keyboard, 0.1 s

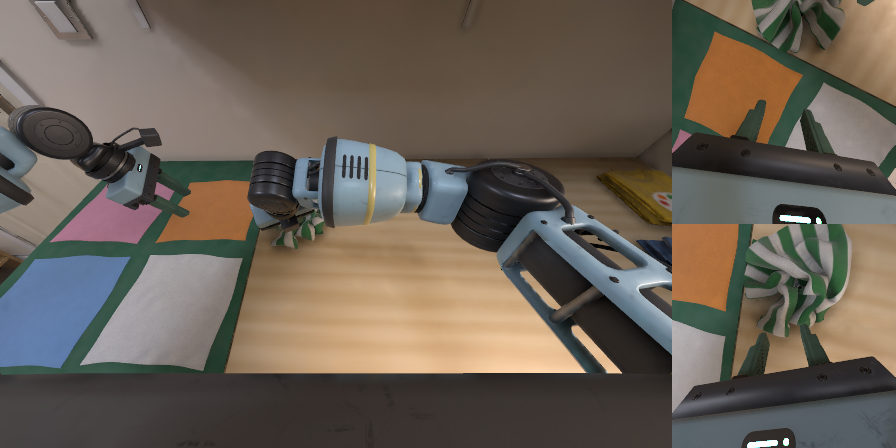R -113 412 335, -11 91 39, 92 -6 40, 44. L -347 364 355, 32 92 22, 26 14 -96, 50. Base. Head 0 52. Camera 1305, 0 78 62, 100 0 0

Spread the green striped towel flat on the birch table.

R> a12 f8 w1 k1 e1 L> a1 f1 w4 k1 x3
